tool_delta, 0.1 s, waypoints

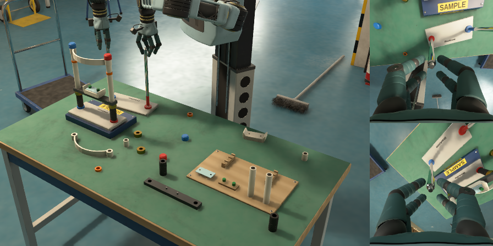R -361 761 1897, 0 100 1, 31 1 -95, 20, tips 19 -18 131, 19 18 131, -19 19 131, -19 -19 131. L -154 761 1822, 0 100 0, -73 0 68, 21, tips 19 18 131, 19 -19 131, -19 -18 131, -19 18 131. Base. Camera 1787, 0 52 85, 100 0 0

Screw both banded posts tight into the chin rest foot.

R504510500500500428499t500500500i500500500m500500500r500500500 L504510498500500430499t500499500i500500500m500500500r500500500 B500499500
